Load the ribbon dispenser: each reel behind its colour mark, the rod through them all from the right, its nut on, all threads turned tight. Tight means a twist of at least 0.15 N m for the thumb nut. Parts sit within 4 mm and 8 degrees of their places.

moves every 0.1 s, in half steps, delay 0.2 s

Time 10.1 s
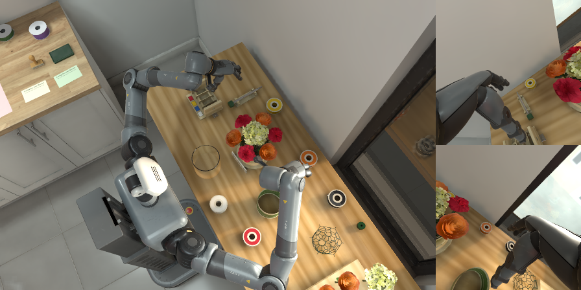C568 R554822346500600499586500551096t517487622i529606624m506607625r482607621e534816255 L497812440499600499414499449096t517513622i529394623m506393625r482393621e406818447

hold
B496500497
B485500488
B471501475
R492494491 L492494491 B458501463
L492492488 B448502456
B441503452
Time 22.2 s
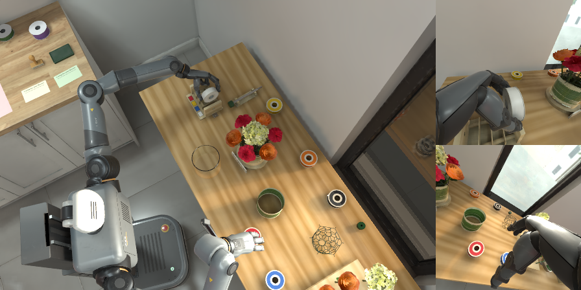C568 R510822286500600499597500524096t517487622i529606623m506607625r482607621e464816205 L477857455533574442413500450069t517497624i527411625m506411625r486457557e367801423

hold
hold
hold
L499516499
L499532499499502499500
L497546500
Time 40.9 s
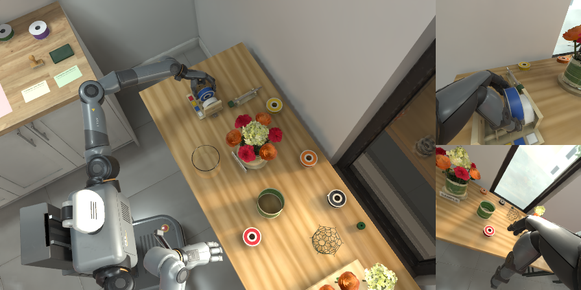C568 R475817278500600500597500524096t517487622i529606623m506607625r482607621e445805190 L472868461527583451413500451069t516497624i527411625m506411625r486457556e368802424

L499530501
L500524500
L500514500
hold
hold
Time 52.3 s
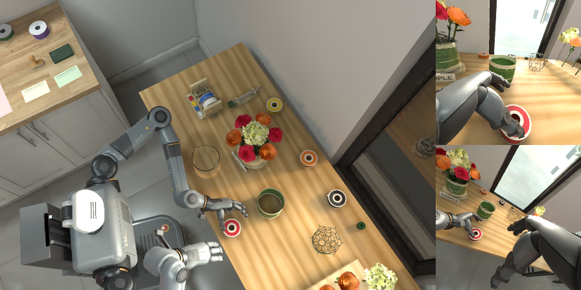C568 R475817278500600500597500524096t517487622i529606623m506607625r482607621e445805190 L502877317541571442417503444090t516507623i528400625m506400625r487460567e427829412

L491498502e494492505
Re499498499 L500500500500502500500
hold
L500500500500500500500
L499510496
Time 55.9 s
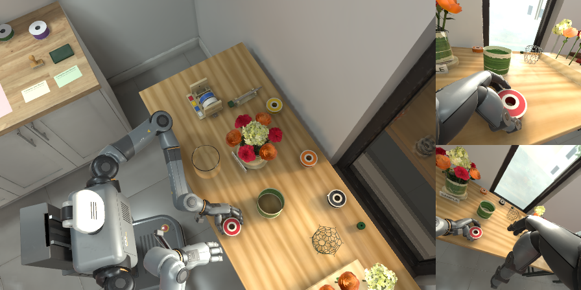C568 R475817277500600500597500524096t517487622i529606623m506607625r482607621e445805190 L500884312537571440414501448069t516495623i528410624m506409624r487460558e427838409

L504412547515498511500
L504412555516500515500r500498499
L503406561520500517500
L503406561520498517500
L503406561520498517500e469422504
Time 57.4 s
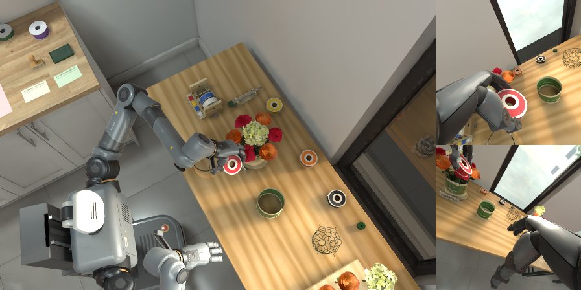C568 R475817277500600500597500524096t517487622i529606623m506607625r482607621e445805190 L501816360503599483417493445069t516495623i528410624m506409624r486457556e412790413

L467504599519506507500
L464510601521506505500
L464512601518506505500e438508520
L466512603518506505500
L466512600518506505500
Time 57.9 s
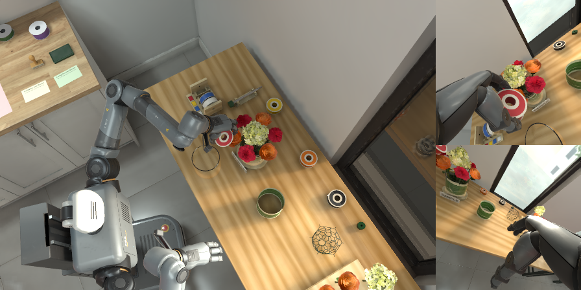C568 R475817278500600500597500524096t517487622i529606623m506607625r482607621e445805190 L493816387496600501415497448069t516495623i528410624m506409624r486457556e400792419

L464514601519504507500
L466514603519504507500
L466514603519506507500
L466520600519506507500
L467528596519504507500
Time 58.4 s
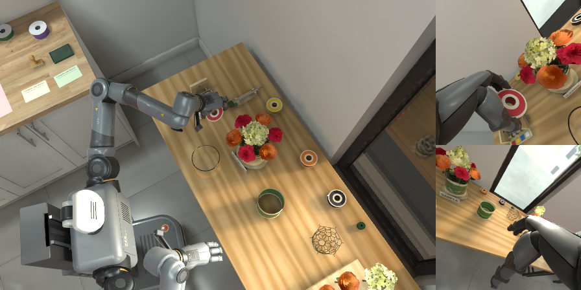C568 R475817278500600500597500524096t517487622i529606623m506607625r482607621e444805190 L484819415491598518412500452069t516495623i528410624m506409624r486457556e384795423

L470538593522500510500
L473550591523500511500
L478560587525500513500
L478566584525498516500
L477568582525496516500t503478499
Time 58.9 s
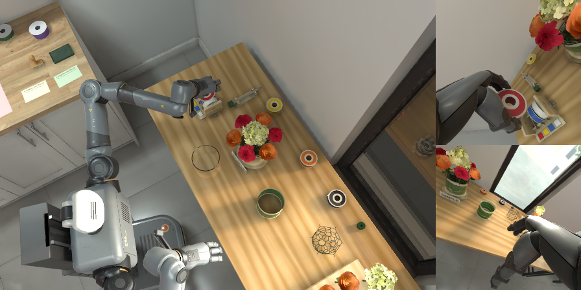C568 R475817278500600500597500524096t517487622i529606623m506607625r482607621e444805190 L475829441483591537411502455069t516495623i528410624m506409624r486457556e373798423

L478570584526496514500
L478568581525498513500
L482566570522498513500
L485560559518498511500
L489554545514500506500
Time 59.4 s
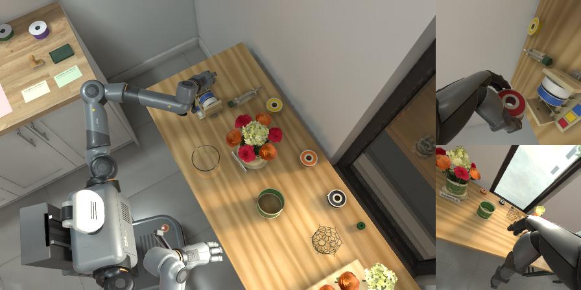C568 R475817278500600500597500524096t517487622i529606623m506607625r482607621e444805190 L470845462471579554412500453069t517495624i528410624m506410624r486457556e371801424

L491540529510500505500
L495520512
hold
hold
hold
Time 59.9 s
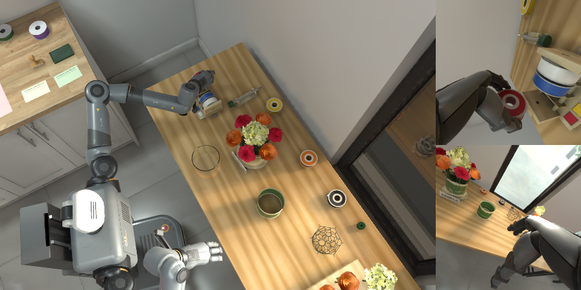C568 R475817278500600500597500524096t517487622i529606623m506607625r482607621e445805190 L466857473466571562412500452069t517495624i528410624m506410624r486457556e373804425

hold
L500500500
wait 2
L500514497
L499528496503502500500
L497542497
L497550497
L499550499t501478499m500509500e513504502
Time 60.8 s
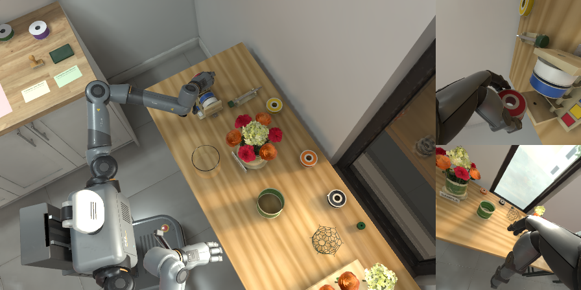C568 R475817277500600500597500524096t517487622i529606623m506607625r482607621e445805190 L467860472466570563412500452069t517495624i528410624m506410624r486457556e373804425

L499546501
L501540501
L499540501
L499534501
L499526499
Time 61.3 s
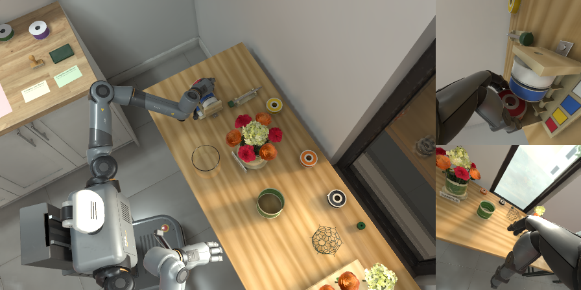C568 R475817277500600500597500524096t517487622i529606623m506607625r482607621e444805190 L466873472466570563412500453069t517495624i528410624m506409625r486457556e376806426

L499514499
L500504500
hold
hold
hold
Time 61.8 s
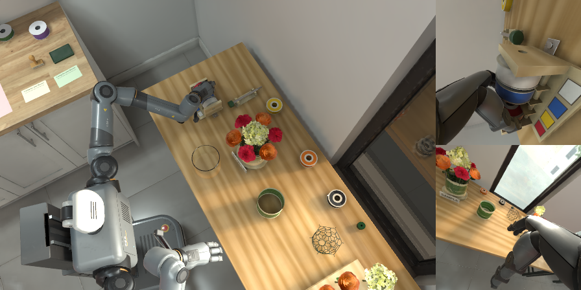C568 R475817277500600500597500524096t517487622i529606623m506607625r482607621e444805190 L466878472466570563412500453069t517495624i528410624m506409625r486457556e377808426

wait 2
Lt500489500i500506501m500505500
Lt500499500i500501500m500501500
Lt500501500i500499500m500499500
Lt500501500i500498500m500498500
Lt500501500i500498500m500497500
Lt500502500i500497500m500497500
Lt500507500i500495500m500495500r500501504
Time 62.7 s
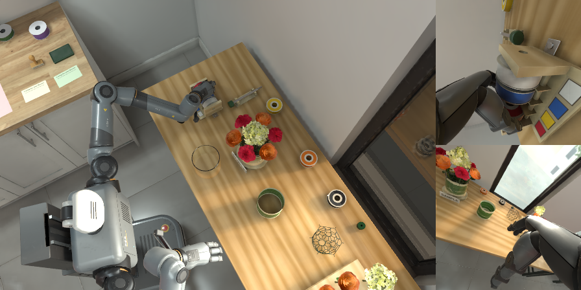C568 R475817278500600500597500524096t517487622i529606623m506607625r482607621e445805190 L466878472466570563412500453074t516498623i528407625m506408625r486457556e377808426

Lt500506500i500496500m500497500r500503506
Li500498500r500502507
Lt501500500r500501506
Lr500500505
hold
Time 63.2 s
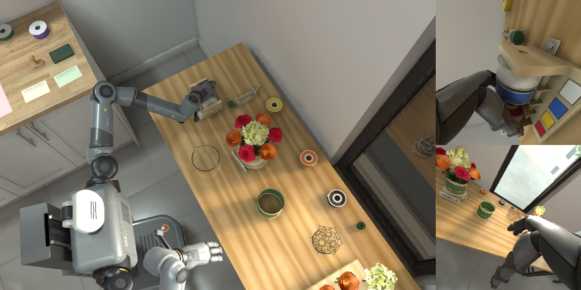C568 R475817278500600500597500524096t517487622i529606623m506607625r482607621e445805190 L466878472466570563412500453085t516504623i528403625m506403625r487460563e377808426

hold
hold
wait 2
L500476500t500505500i500495500m500495500
L501454499t500508499i501493500m500491500
L507442496496498496500t500507499
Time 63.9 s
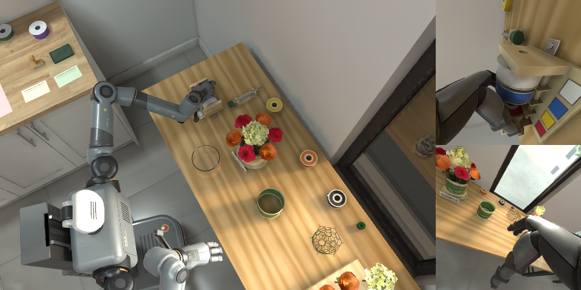C568 R475817278500600500597500524096t517487622i529606623m506607625r482607621e444805190 L466878472466570563412500453084t517503623i528403625m506403625r487460566e377808426

L517442493493496493500
L530446492488494487500i500499500
L542452490484492482500
L552460486480488478500
L558466484480488475500
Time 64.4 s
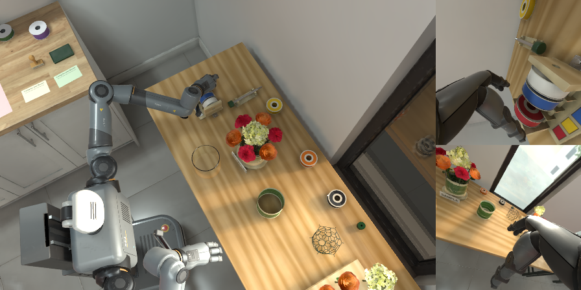C568 R475817277500600500597500524096t517487622i529606623m506607625r482607621e445805190 L471864471470576557414504449096t517511622i529396624m506395625r487460566e376805426

L559472482479488473500
L559476482478488472500
L559482485478488472500e533496498
L557492489478488472500
L557500492478488472500
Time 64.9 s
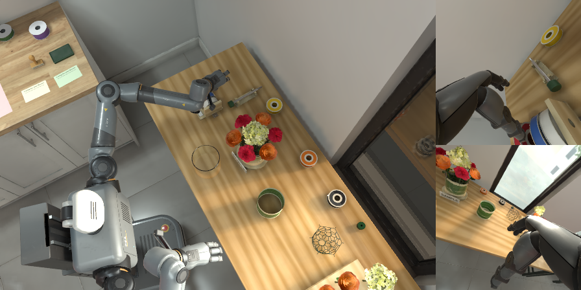C568 R475817277500600500597500524096t517487622i529606623m506607625r482607621e444805190 L487856466485592537422512438096t517511622i529395624m506394625r487460566e383805426

L554510495476488473500
L554516495476488473500
L553518496478488472500
L553518496478486472500
L553520496478486472500
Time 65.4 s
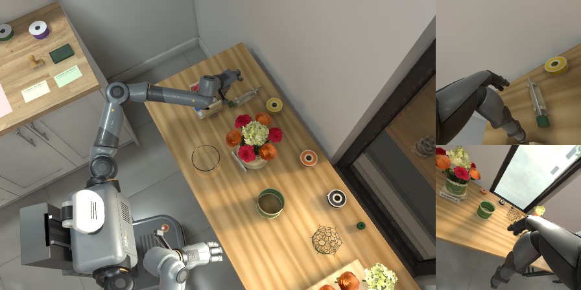C568 R475817278500600500597500524096t517487622i529606623m506607625r482607621e445805190 L503859463506599516434515427096t517511622i529395624m506394625r487460566e392807425

L554520495478488472500
L553522496478488472500
L553522496478488472500
L551526495478488472500
L551528495478486472500
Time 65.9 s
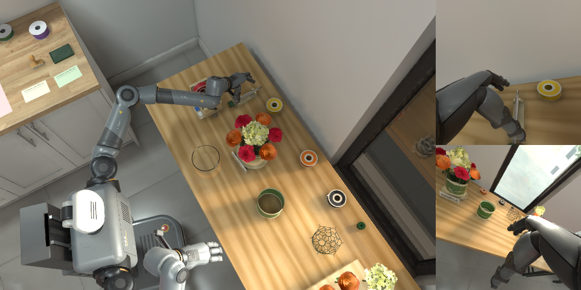C568 R475817278500600500597500524096t517487622i529606623m506607625r482607621e445805190 L518864461530595497447514416096t517511622i529395624m506394625r487460566e400812425

L551532495478486472500
L551534495478488472500e533532489
L550534493478488472500
L550534493478488472500
L546534494480488475500
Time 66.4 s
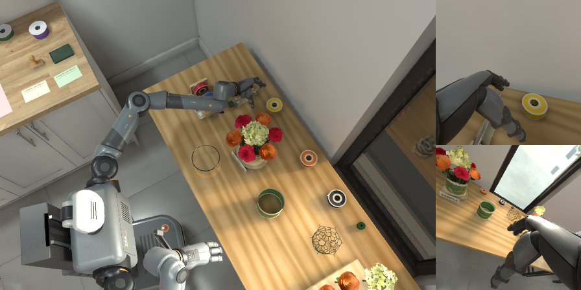C568 R475817278500600500597500524096t517487622i529606623m506607625r482607621e445805190 L533872459554582482460506408096t517511622i529395624m506394625r487460566e409821422

L531520496488492484500
hold
hold
hold
hold
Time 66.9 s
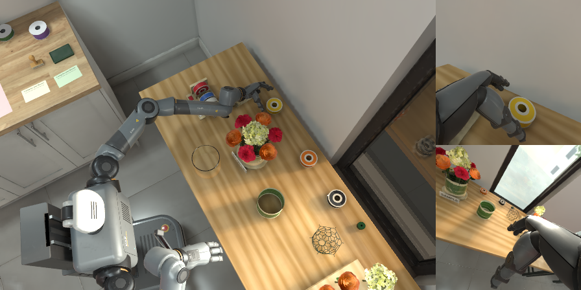C568 R475817278500600500597500524096t517487622i529606623m506607625r482607621e444805190 L542877457567571477467501405096t517511622i529395624m506394625r487460566e415830419

hold
hold
hold
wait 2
L516518497499500499500t500498501i499505501m500502500
L533536492t500496501m500504500
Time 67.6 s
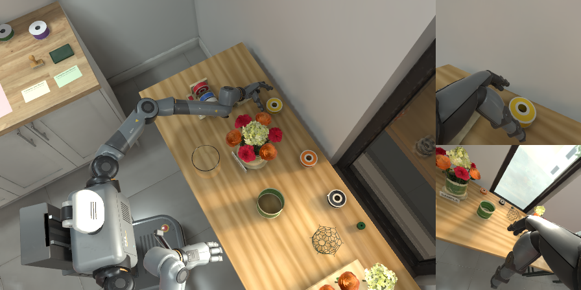C568 R475817278500600500597500524096t517487622i529606623m506607625r482607621e444805190 L541877457567571478467501405096t517511622i529395624m506394625r487460566e415830419

L540544488t500496501m500504500
L537536491m500501500
L529530490t500492502i500503501m500502500r500500499
L520522493t500501500i500501500m500501500r500501500
L510510496t500494501i500503500m500504500r500500499
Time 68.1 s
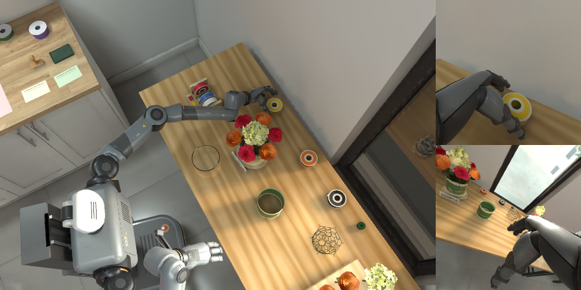C568 R475817278500600500597500524096t517487622i529606623m506607625r482607621e444805190 L549885456567571477467500406092t517508623i528400625m506398625r487460566e425836412

Lt500488502i500506501m500507501r500500497
Lt500483502i500508501m500510500
Lt500506499i500496500m500499500r500500502
Lt500512498i501493499r500500503
Lt500514497i501493499
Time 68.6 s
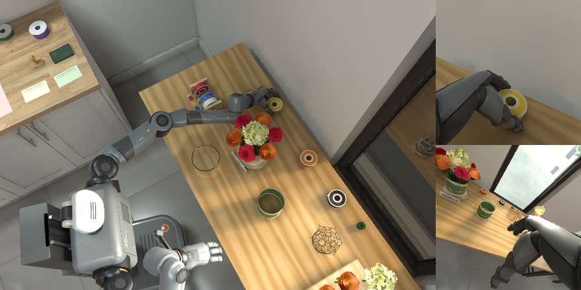C568 R475817277500600500597500524096t517487622i529606623m506607625r482607621e444805190 L552887455567570478467501405074t517495626i528406626m506403625r487460564e429838408

Lt500505498i500498499m500496499
Lt500501500m500497500
Li500501500m500497500
hold
Lt500496500i500503500m500502500
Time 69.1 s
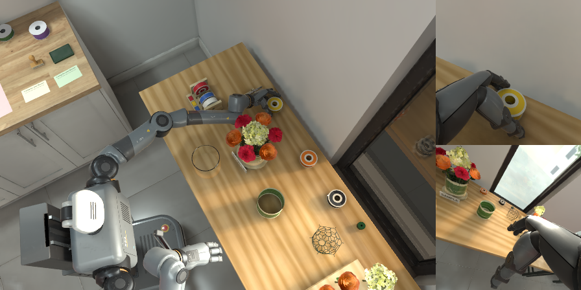C568 R475817277500600500597500524096t517487622i529606623m506607625r482607621e444805190 L552887454567570477467501405091t517507623i528400625m506400624r487460567e429838408

Lt500491500i499508500m500509500
Lt500489500i499511500m500512500
Lt500490500i499511500m500512501
Lt500490500i499511500m500512501
Lt500497500i500501500m500501500
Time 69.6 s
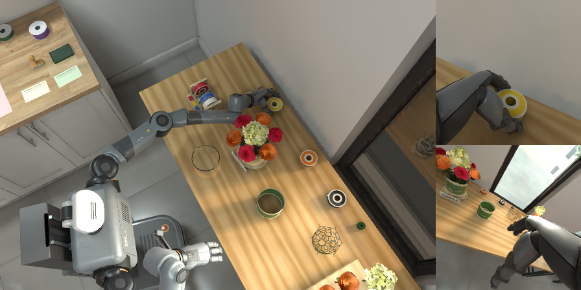C568 R475817277500600500597500524096t517487622i529606623m506607625r482607621e444805190 L551887455567570478467501405074t517498624i528409625m506406624r487460567e429838408

Lt501489500i500503500m500503499r500500498
Lt501480500i500507500m500506499r500500497
Lt501479500i499509501m500507500
Lt501478499i499512500m500510499r500500497
Lt502479499m500511499r500500497
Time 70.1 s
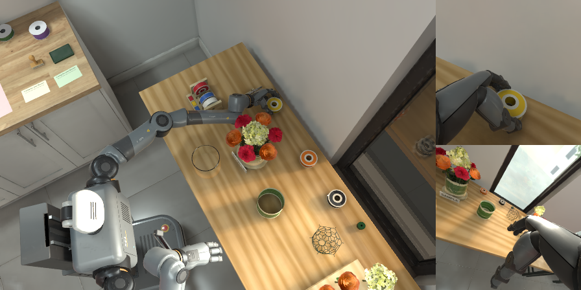C568 R475817277500600500597500524096t517487622i529606623m506607625r482607621e444805190 L551887455567570478467501405070t517495624i528409625m506409624r487460564e429838408

Lt502480499i499513500
Lr500500497
L500500500
L494486500501500501500
L490468501504502504500t502479499r500499497
L477456504507504507500
L463456506511508512500e459454539
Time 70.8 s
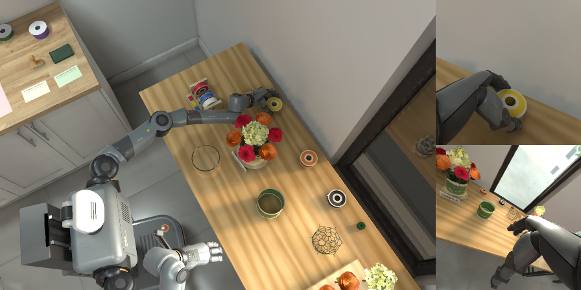C568 R475817277500600500597500524096t517487622i529606623m506607625r482607621e444805190 L551887455567571478467501406069t517495624i528410625m506409624r487460560e428837409

L447462510516512518500e451446541
L437468510520514522500r500499499
L430470511521516527500
L428470513522516528500
L430468511524514530500
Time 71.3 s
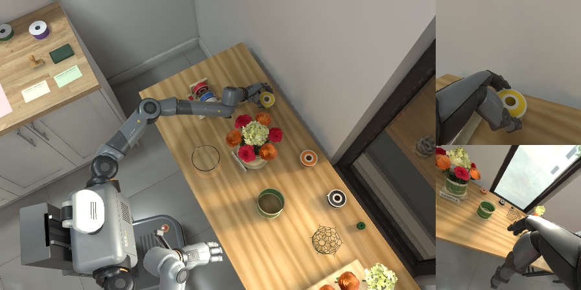C568 R475817278500600500597500524096t517487622i529606623m506607625r482607621e444805190 L540877457555581482460508409069t517495624i528410625m506409624r487458557e417826419

L433466512522512531500
L438464512522510531500
L438464512522510531500
L438464512522510531500
L438462512524508533500
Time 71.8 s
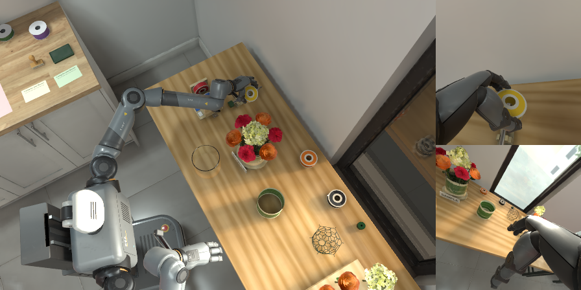C568 R475817278500600500597500524096t517487622i529606623m506607625r482607621e445805190 L521869461530595496446514417069t517495624i528410625m506409624r486458556e404815424

L438462512524508533500e473466500
L438464512522508531500e473470500
L440466511522508531500
L440470511522510531500
L442476506522512531500
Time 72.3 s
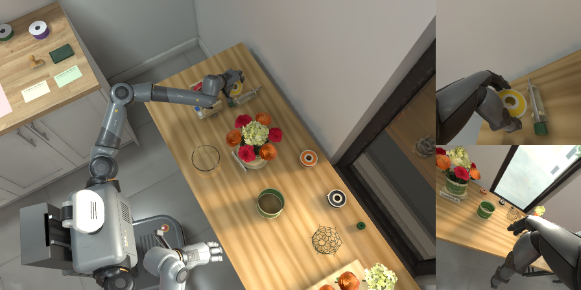C568 R475817277500600500597500524096t517487622i529606623m506607625r482607621e445805190 L503859465503599516436514425069t517495624i528410625m506409624r486458556e395806425

L443482502524512530500
L445490498524514530500
L448496495522516528500
L448502493521516527500
L448504493521516527500
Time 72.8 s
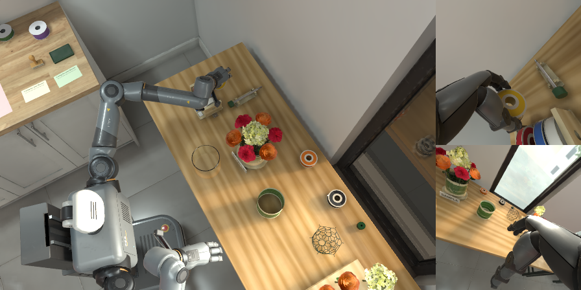C568 R475817278500600500597500524096t517487622i529606623m506607625r482607621e445805190 L487853467479590538425510435069t517495624i528410625m506409624r486458556e387804425

L452508491521516524500
L459512493517514519500
L469518495512510516500
L479520497508506512500
L490514498505504506500
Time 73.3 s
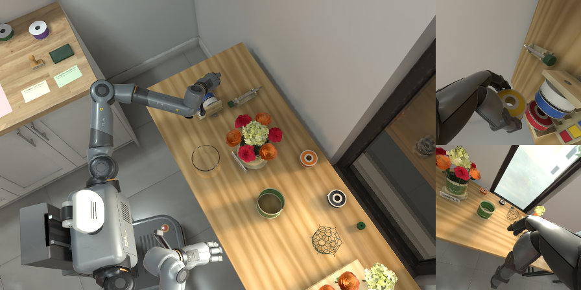C568 R475817278500600500597500524096t517487622i529606623m506607625r482607621e445805190 L473854466468575558414503449069t517495624i528410625m506409624r486458556e378803425

hold
hold
hold
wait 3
L499514499
L498528494
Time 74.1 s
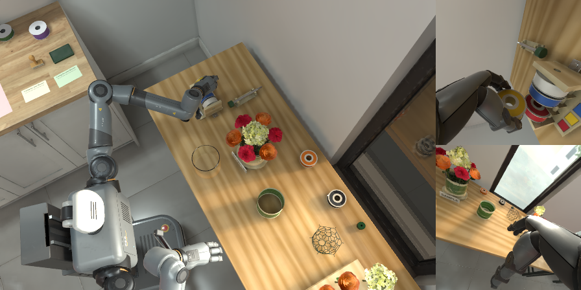C568 R475817278500600500597500524096t517487622i529606623m506607625r482607621e445805190 L470857466466570562413501452069t517495624i528410625m506409624r486458556e376804425

L499542496
L499548499
L500552500
L500548500
L500546500
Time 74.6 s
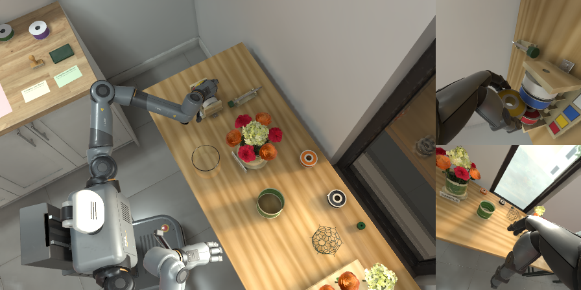C568 R475817277500600500597500524096t517487622i529606623m506607625r482607621e445805190 L470865465466571562413501451069t517495624i528410625m506409624r486458556e377805426

L500540500
L500534500
L499526499
L499514499
hold
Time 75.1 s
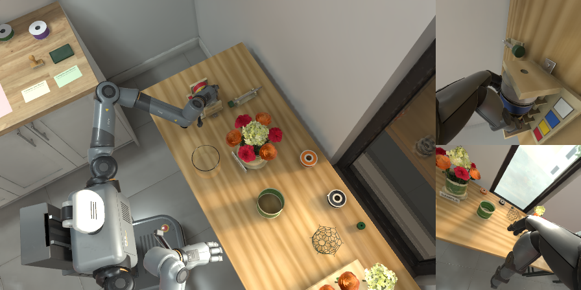C568 R475817278500600500597500524096t517487622i529606623m506607625r482607621e445805190 L470877465466570562413501451069t517495624i528410625m506409624r486458556e380808426

L499500499497500500500
hold
L500500500500500500500
hold
hold
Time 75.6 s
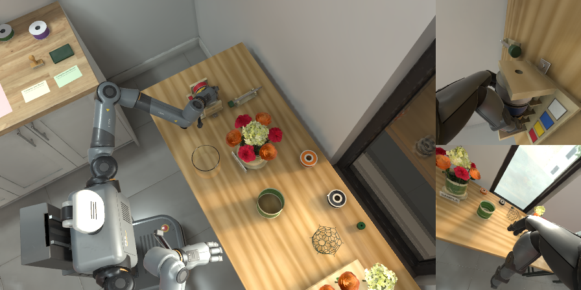C568 R475817278500600500597500524096t517487622i529606623m506607625r482607621e445805190 L470879465466571561413501451069t517495624i528409625m506409624r486458556e381808427

hold
Lt501489500i499506500m500505500
Lt500501500i500501500m500501500
Li500499500m500499500
Lt500501500i500498500m500498500
Lt500501500i500498500m500497500
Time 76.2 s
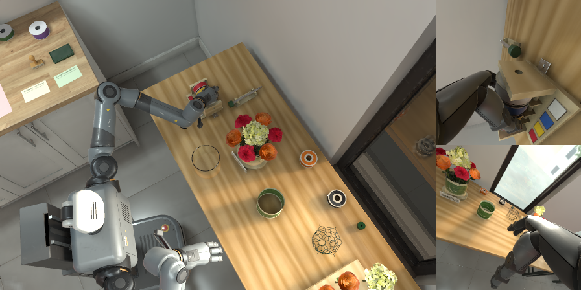C568 R475817278500600500597500524096t517487622i529606623m506607625r482607621e445805190 L470879465466571562413501451072t517497624i528409624m506409624r486458556e381808427

Lt500502500i500497500m500497500
Lt500505500i500496500m500496500r500501504
Lt500505500r500502506
Lr500502508
hold
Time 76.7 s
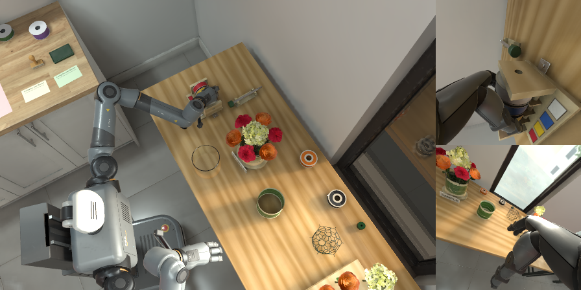C568 R475817278500600500597500524096t517487622i529606623m506607625r482607621e445805190 L470879465466571562413501452080t517501624i528404625m506404624r487458558e381808427

Lr500500504
hold
Lr500500502
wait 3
R500460500 L500482500
R500428500e519472521 L500462500
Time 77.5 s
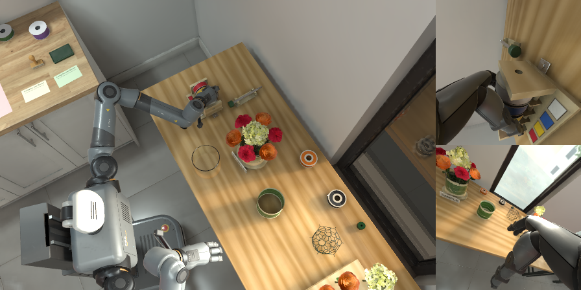C568 R475817278500600500597500524096t517487622i529606623m506607625r482607621e445805190 L470879465466571562413501452084t516503624i528403625m506403624r487460567e381808427

R499444501e506470513 L500446500
R497480500e500488503 L497440500
L497430500
L501428499
L501452499
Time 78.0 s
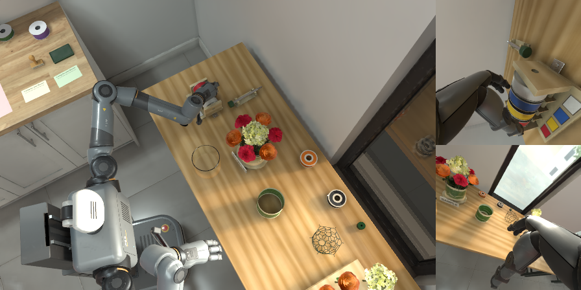C568 R474807278500600500597500524096t517487622i529606623m506607625r482607621e447800193 L470869465466571562413501452084t517503624i528403625m506403624r487460567e378806426

hold
hold
R500500500
B500500501
B500500508
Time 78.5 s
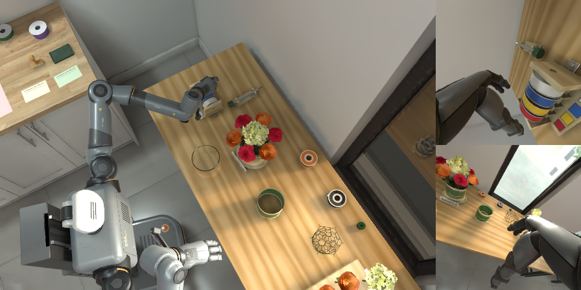C568 R475807278500600500597500524096t517487622i529606623m506607625r482607621e447801193 L470859465466571562413501452084t517503624i528403625m506403624r487460567e376804425

B500500521
R500500503 L497500503 B500500537
B500500552
L496502504 B500500562
B500500569
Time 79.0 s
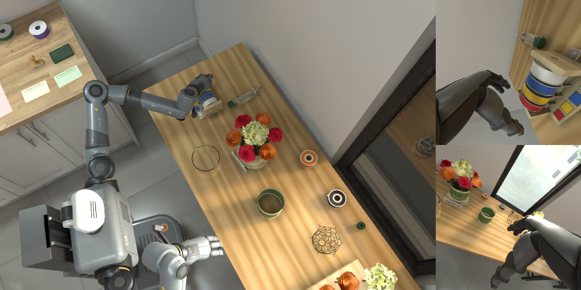C568 R476807283500600500596500529096t517487622i529606623m506607625r482607621e452801197 L461858469463571560415501447084t517503624i528403625m506403624r487460567e369804425

R499500501500498500500 L497500500 B500500572
B500500574
B500500572
B500500568
B500500559
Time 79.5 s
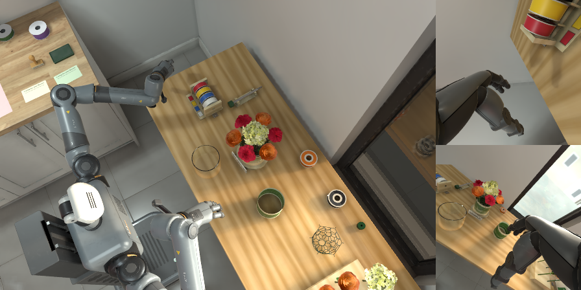C568 R476807310500600500585500553096t517487622i529606623m506607625r482607621e475801220 L414859487449571549431501427084t517503624i528403625m506403624r487460567e337804420

B500500547
L503498500 B500500533
R502500496 L504498499 B500500518
R503500497500502500500 L506498498 B503500505
R503500497 B512500498
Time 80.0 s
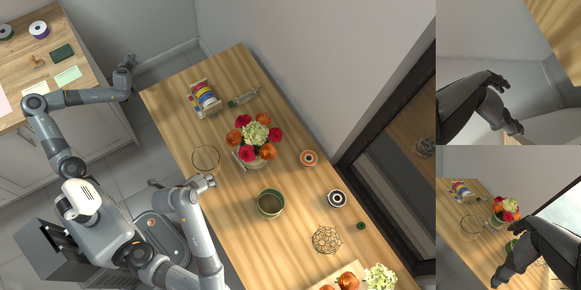C568 R471807330500600500572500569096t517487622i529606623m506607625r482607621e488801243 L375859491441571537447501415084t517503624i528403625m506403624r487460567e312804411

B526500498
R507502505 B539500499
B550500500
B557500500
B561500500
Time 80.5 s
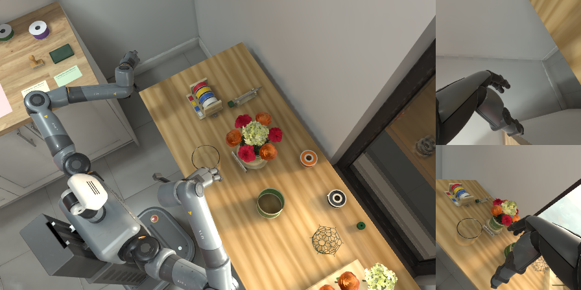C568 R477807337500600500573500569096t517487622i529606623m506607625r482607621e496801250 L381858497441571537448501415084t517503624i528403625m506403624r487460567e319804417

B560500500
B556500500
B547500500
B537500500
L496496496 B524500500
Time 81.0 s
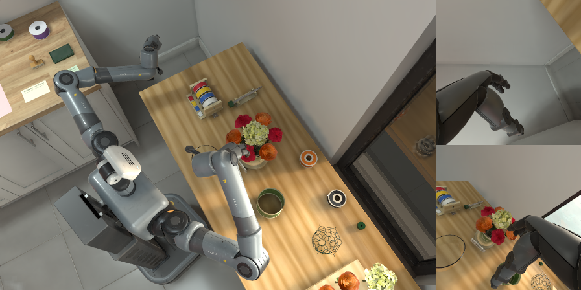C568 R501807359500600500573501569096t517487622i529606623m506607625r482607621e519801272 L405859520440571537448500415084t517503624i528403625m506403624r487460567e342804439

B511500500
hold
hold
hold
hold
